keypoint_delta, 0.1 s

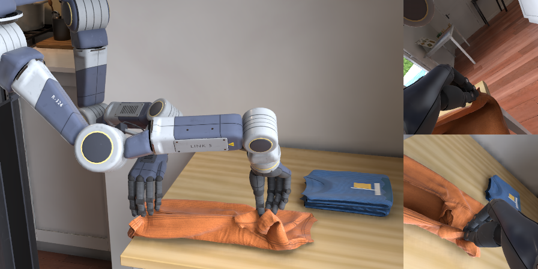R 121 612 1143, -3 100 -7, 33 8 94, 0, tips 14 41 125, 21 50 126, 3 52 125, -13 48 122, -28 49 109. L -149 643 1200, -7 96 -26, 23 26 94, 0, tips 15 -50 124, 23 -53 126, 4 -49 126, -13 -47 122, -28 -49 110. Base. Camera 707, 0 36 93, 100 1 0

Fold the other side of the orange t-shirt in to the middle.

R505504522500500498500500498t505534484i498482492m501492496r500500500l500501500 L507505518494497488494495489t505472485i497517492m501510494r500499500l500500500 B500500500
